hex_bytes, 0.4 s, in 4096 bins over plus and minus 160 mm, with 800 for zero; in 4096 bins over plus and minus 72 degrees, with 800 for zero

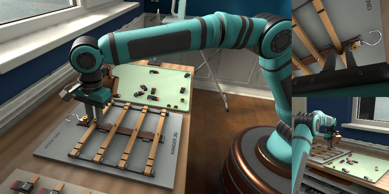R -151 418 495, 0 100 0, -91 0 41, 24. Base. Camera 467, 2 55 84, 100 -4 0

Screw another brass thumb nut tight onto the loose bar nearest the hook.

8018008017F680355AC7A800800800
